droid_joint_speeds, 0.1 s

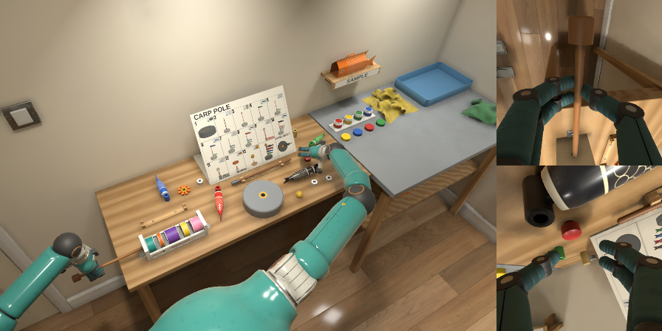R joints 50 94 -46 57 127 -28 -100, 592 -719 60, 71 -13 -69, 38 90 22, 50, tips 0 -34 145, 12 33 147, -12 33 147. L joints 78 67 -47 113 73 -86 -120, 520 200 43, 20 -9 -97, 98 -1 21, 3, tips 0 9 144, 12 -11 146, -12 -11 146. Torso joints 377. Base. Camera -224 57 1151, 59 -34 -73, -50 -87 0

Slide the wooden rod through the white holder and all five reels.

[0.00, 0.00, 0.00, -0.01, 0.00, 0.00, 0.00, 0.60, 0.000, 0.000, 0.000, 0.000, 0.000, 0.000, 0.000, 0.000, 0.000, 0.10, -0.17, -0.06, -0.01, -0.07, -0.08, 0.14, 1.00, 0.000, 0.000, 0.000, 0.000, 0.000, 0.000, 0.000, 0.000, 0.000, 0.000, 0.000, 0.000, 0.00]
